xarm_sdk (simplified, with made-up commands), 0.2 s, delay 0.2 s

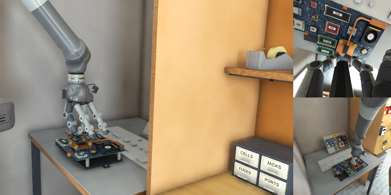R 401 -114 115, 0 0 -100, -27 -96 0, 7, tips 0 -16 176, 30 125 157, 0 14 178, -30 124 157. Base. Camera -464 -777 437, 90 40 -18, 41 -91 4
arm.set_servo_cartesian([400.8, -114.0, 114.8, -179.8, -0.1, -15.7])
arm.set_gripper_position(42)
arm.move_thumb(0.0, -16.5, 175.8)
arm.move_index(30.3, 124.7, 157.0)
arm.move_middle(0.0, 14.3, 178.0)
arm.move_ring(-30.3, 124.3, 156.9)
base.move(0.0, 0.0, 0.0)

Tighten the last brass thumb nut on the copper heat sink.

arm.set_servo_cartesian([411.0, -142.3, 114.4, -179.8, -0.1, 33.0])
arm.move_thumb(0.0, -16.7, 175.8)
arm.move_index(30.3, 124.8, 157.1)
arm.move_middle(0.0, 14.3, 178.1)
arm.move_ring(-30.3, 124.6, 156.7)
